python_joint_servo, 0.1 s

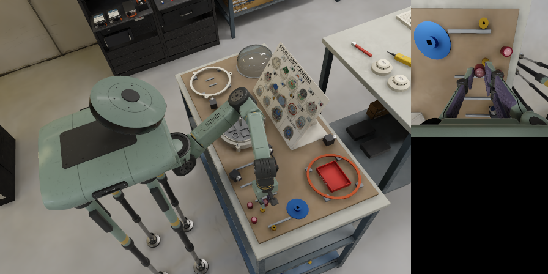R joints -16 112 72 117 63 95 -16, 488 -293 82, 1 -1 -100, -100 -1 -1, 22. Torso joints 598. Base. Camera 236 -816 1312, 9 60 -80, 93 -33 -14
arm.servo_j([-0.287, 1.947, 1.251, 2.047, 1.097, 1.655, -0.281])
arm.gripper.move(0.022)
torso.move(0.598)
base.move(0.000, 0.000, 0.000)

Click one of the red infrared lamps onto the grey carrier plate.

arm.servo_j([-0.449, 1.924, 1.165, 2.136, 1.055, 1.697, -0.233])
arm.gripper.move(0.014)
